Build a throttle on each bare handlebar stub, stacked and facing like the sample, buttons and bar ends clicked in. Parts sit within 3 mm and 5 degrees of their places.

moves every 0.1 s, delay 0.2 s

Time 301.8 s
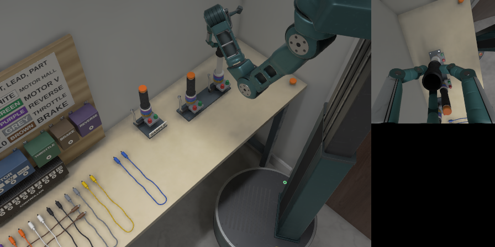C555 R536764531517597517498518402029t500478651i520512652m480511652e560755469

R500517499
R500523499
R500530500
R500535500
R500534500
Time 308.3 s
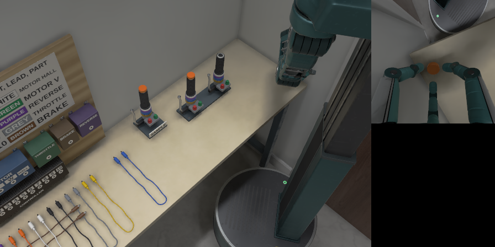C555 R624826540500600500401500515046t500469653i527516652m473516652e593754480

R499503500
R499506500
R500509500
R500511500
R500511500t500503500i498499500m502499500
R500508501t500509500i493496500m507496500
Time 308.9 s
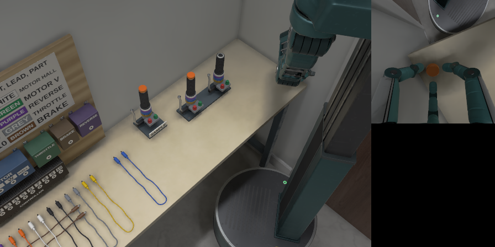C555 R624828540500600500401500515046t500469653i527516652m473516652e593754481

R500504501t500512500i490494500m510494500
R500501500t500503499i497498499m503498499
R500500499500500499500t500511495i487492494m514492494
Rt500519490i476486486m524486486
Rt500525487i470483480m530482480
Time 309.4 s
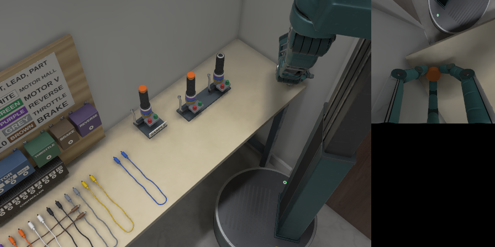C555 R624832540500600500401500515030t500478653i520512653m479512653e593753482

hold
hold
hold
R500498500
R500495500
R498489500
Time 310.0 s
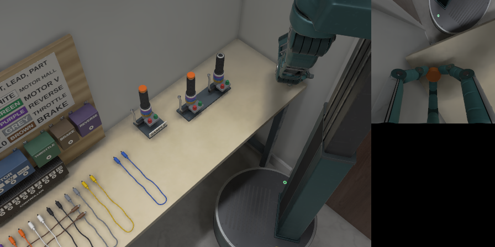C555 R624832540501600500401501515025t500480651i518511651m481511651e593753482

R495482499500499500500
R487475498500495500500
R477471497500491500500
R468468497500485500500
R461467496500479501500
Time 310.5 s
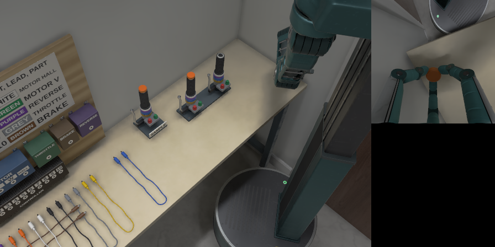C555 R620823540501600500400501510025t500480651i518511651m481511651e591755478

R458468495499476501500
R457469495499475500500
R456470495500475500500
R456470494500475501500
R456470495499475501500
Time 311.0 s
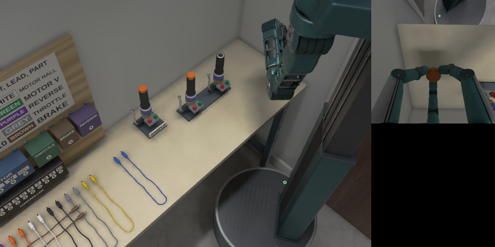C555 R599805537501600500405501470025t500480651i518511651m481511651e585759468

R456470495499475501500
R455470495500475501500
R456470495500476501500
R456471495500476500500
R455472496500475500500
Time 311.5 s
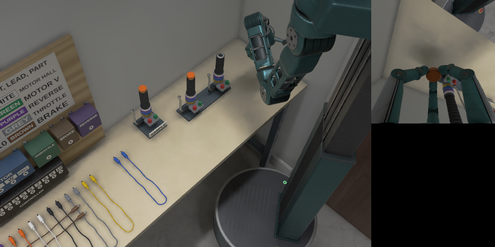C555 R575789534500600501428501431025t500480651i518511651m481511651e579760464

R454474496500475501500
R454477496499477501500
R456483497499481500500
R460489497500486500500
R468495498500492501500
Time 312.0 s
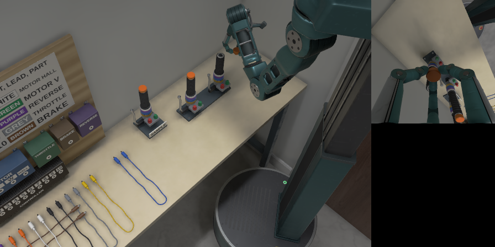C555 R550775532501600501465501406025t500480651i518511651m481511651e571757469

R476498499500496501500
R486500499
R493500500i470484481m530484481
Ri470484481m530484481
Ri470484481m530484481
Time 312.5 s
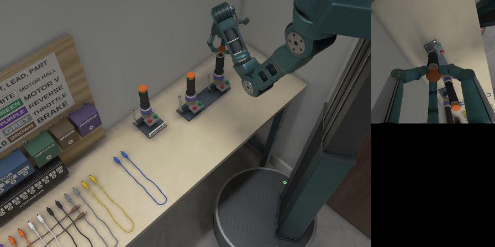C555 R537773531501600501476501403025t500480651i518511651m481511651e564755471

Ri470484481m530484481
Ri470484480m530484480
Ri470484480m530484480
Ri470484480m530485480
Ri470485480m530485480
Ri470485480m530485480
Rt500522488i470485480m530485480
R500502500i470485480m530485480
R500503500499500500500i470485480m530485480
R500506500i470485480m530485480
R500508500i470485480m530485480
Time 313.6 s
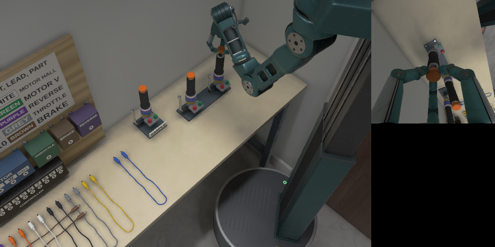C555 R537773531500600501476501403025t500480651i518511651m481511651e564755471

R500509500i470485480m530485480
R500508500i470485480m530485480
R500508500i470485480m530485480
R500508500i470485481m530485481
R500509500i470485480m530485480
